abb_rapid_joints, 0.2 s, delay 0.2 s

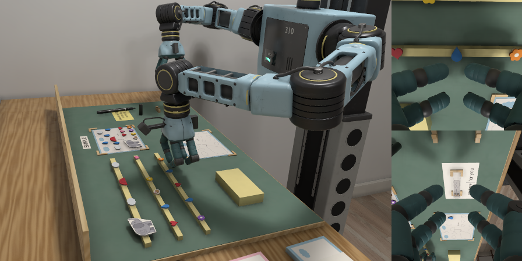R joints 104 92 -99 133 -76 84 40, 337 -278 132, -1 26 -97, -100 0 0, 28, tips 19 -22 131, 19 22 131, -19 22 131, -19 -22 131. L joints 77 37 -86 99 -97 90 -29, 456 127 36, -7 -1 -100, 0 -100 1, 14, tips 19 15 109, 19 -15 109, -19 -15 109, -19 15 109. Torso joints 635. Base. Camera 737 875 451, -36 -85 -37, -93 37 5
T_ROB_R: MoveAbsJ [104.4,92.2,-99.5,132.9,-75.6,84.3,40.4], vmax, fine, tool0;
T_ROB_R: g_MoveTo 28.1;
T_ROB_R: Set_thumb [18.8,-22.3,131.3];
T_ROB_R: Set_index [18.6,22.0,131.0];
T_ROB_R: Set_middle [-18.6,21.7,131.3];
T_ROB_R: Set_ring [-18.6,-21.7,131.3];
T_ROB_L: MoveAbsJ [77.1,37.5,-85.7,98.7,-96.9,89.7,-28.9], vmax, fine, tool0;
T_ROB_L: g_MoveTo 13.6;
T_ROB_L: Set_thumb [18.6,14.7,109.4];
T_ROB_L: Set_index [18.6,-15.1,109.1];
T_ROB_L: Set_middle [-18.6,-15.1,109.2];
T_ROB_L: Set_ring [-18.6,15.1,109.4];
Set_torso [635.1];
Set_base [0.0,0.0,0.0];

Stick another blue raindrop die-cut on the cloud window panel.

T_ROB_R: Set_thumb [18.8,-22.7,131.5];
T_ROB_R: Set_index [18.6,21.7,130.9];
T_ROB_R: Set_middle [-18.6,21.6,131.4];
T_ROB_R: Set_ring [-18.6,-21.6,131.3];
T_ROB_L: MoveAbsJ [76.5,37.2,-86.2,98.2,-97.7,89.0,-29.0], vmax, fine, tool0;
T_ROB_L: Set_thumb [18.6,14.5,109.4];
T_ROB_L: Set_index [18.6,-15.1,109.4];
T_ROB_L: Set_middle [-18.6,-14.8,109.3];
T_ROB_L: Set_ring [-18.6,15.3,109.5];
Set_base [0.0,0.1,0.0];
